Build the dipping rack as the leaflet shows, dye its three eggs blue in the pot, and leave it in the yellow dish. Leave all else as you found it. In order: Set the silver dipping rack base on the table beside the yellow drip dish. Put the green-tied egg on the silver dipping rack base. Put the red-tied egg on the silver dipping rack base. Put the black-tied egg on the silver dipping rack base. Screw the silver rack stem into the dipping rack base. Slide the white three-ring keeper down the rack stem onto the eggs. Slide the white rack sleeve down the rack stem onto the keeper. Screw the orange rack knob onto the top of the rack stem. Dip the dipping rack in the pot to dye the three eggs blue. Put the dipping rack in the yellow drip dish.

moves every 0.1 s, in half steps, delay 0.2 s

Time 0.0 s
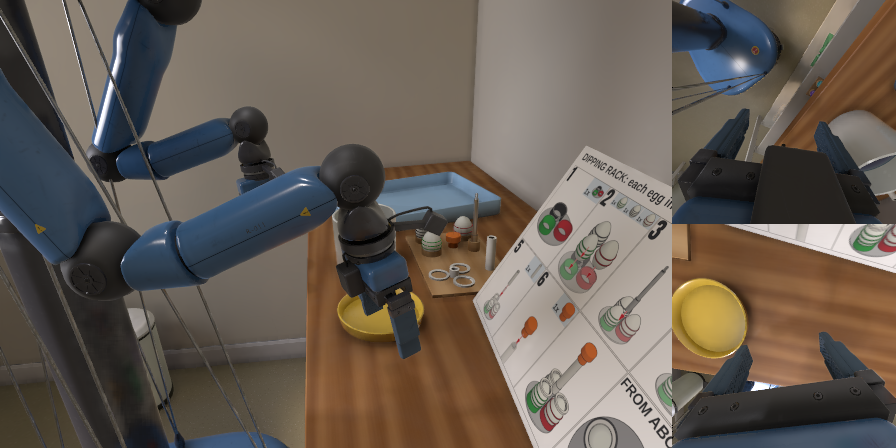C523 R510595378517598508538501407094e422558372 L457595465509600496592494540094e374551479

hold
B498502496
B492507486
B484514473
B477521461
B472527452
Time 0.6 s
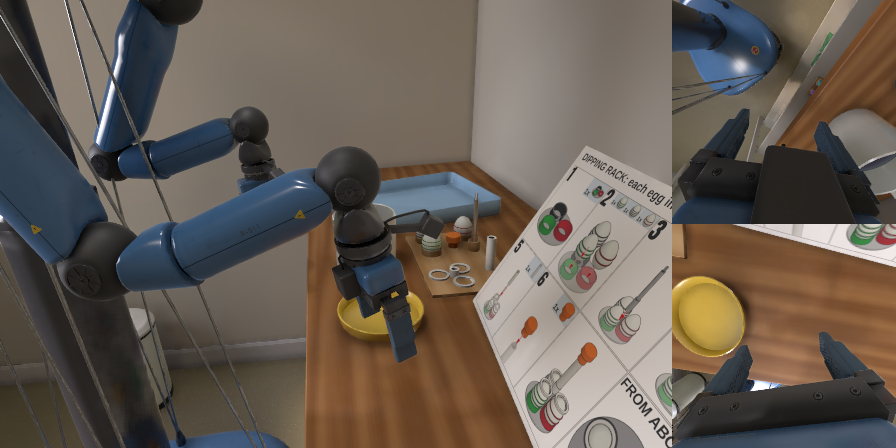C523 R507595376517598508535502406094e420558373 L457595465508600496593494537094e374551481

B468530446
B467531444
B469531445
B472528449
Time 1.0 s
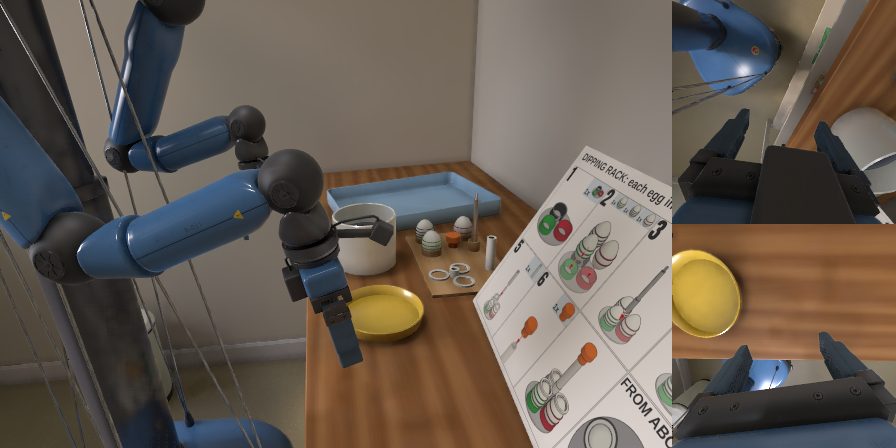C523 R490595375519598505521501402094e406558383 L454595471508600494597494523094e375551497

B476523457
B482516468
B490510481
hold
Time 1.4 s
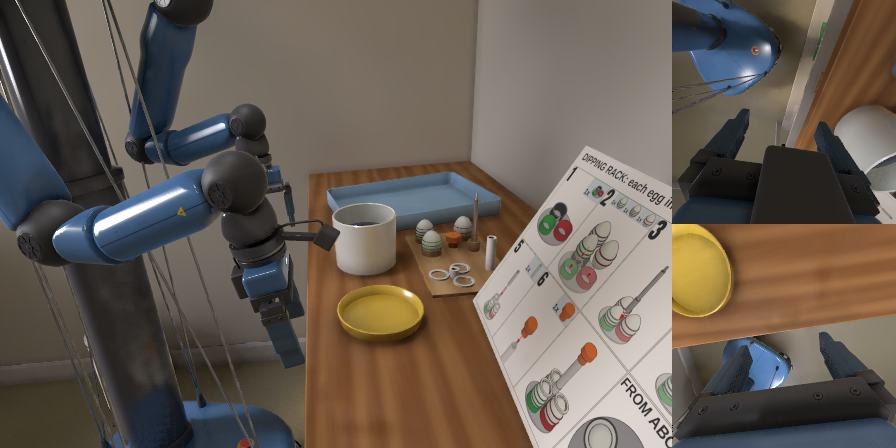C523 R475595376519598502506501400094e391558397 L453595476507600493599494509094e379551514

hold
hold
hold
hold
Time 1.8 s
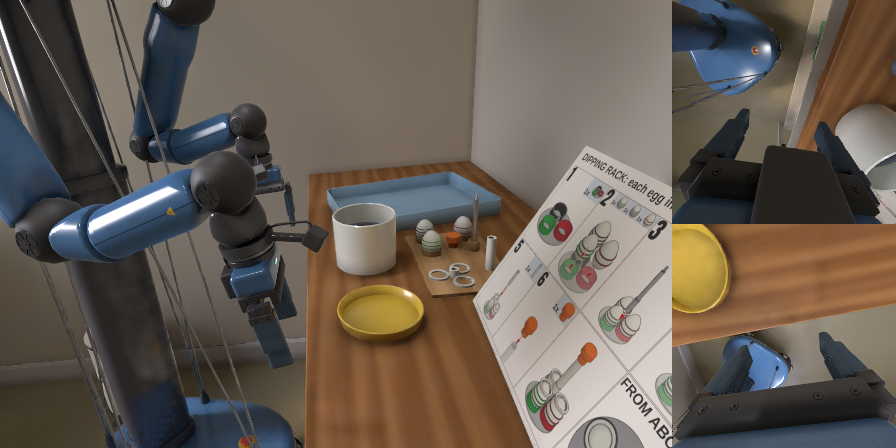C523 R473595376519598502504501400094e389558400 L453595476507600493600494506094e380551518

hold
L510496489501504497464 B500500500
L524492472502508495500
L543486450502514495500
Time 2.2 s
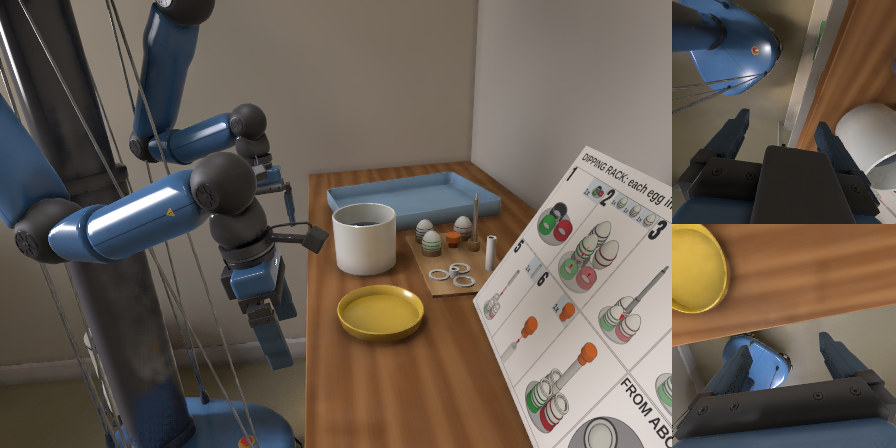C523 R473595376519598502504501400094e389558400 L453595476507600493600493506094e380551517

L558480434503518492500
L568476428503522488500
L574474425505524487500
L578474425505524487500
